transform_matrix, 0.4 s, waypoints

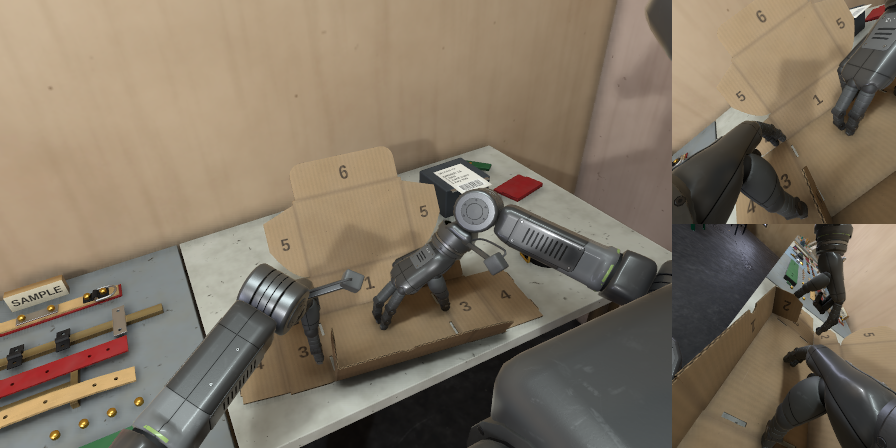R 487 -61 13, 3 5 -100, 18 98 5, 96, tips 12 -13 121, 24 105 124, 6 107 125, -10 40 66, -21 39 60. L 506 119 50, 0 -14 -99, -97 25 -3, 91, tips 15 8 124, 23 -98 125, 6 -99 125, -10 -40 66, -21 -39 60. Base. Camera -41 252 658, 77 -27 -58, -40 -91 -10
right matrix: -0.983 0.180 0.029 0.487 0.181 0.982 0.046 -0.061 -0.020 0.050 -0.999 0.013; gripper: 0.096; thumb: 0.012 -0.013 0.121; index: 0.024 0.105 0.124; middle: 0.006 0.107 0.125; ring: -0.010 0.040 0.066; little: -0.021 0.039 0.060
left matrix: -0.256 -0.967 -0.004 0.506 -0.956 0.254 -0.144 0.119 0.140 -0.033 -0.990 0.050; gripper: 0.091; thumb: 0.015 0.008 0.124; index: 0.023 -0.098 0.125; middle: 0.006 -0.099 0.125; ring: -0.010 -0.040 0.066; little: -0.021 -0.039 0.060
base: 0.000 0.000 0.000

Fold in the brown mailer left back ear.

right matrix: -0.985 0.174 0.015 0.483 0.175 0.983 0.058 -0.064 -0.005 0.060 -0.998 -0.001; gripper: 0.089; thumb: 0.013 -0.007 0.123; index: 0.024 0.107 0.124; middle: 0.006 0.104 0.126
left matrix: -0.299 -0.947 -0.119 0.528 -0.934 0.316 -0.164 0.198 0.193 0.062 -0.979 0.052; gripper: 0.089; thumb: 0.015 0.006 0.124; middle: 0.006 -0.098 0.125; little: -0.021 -0.039 0.059
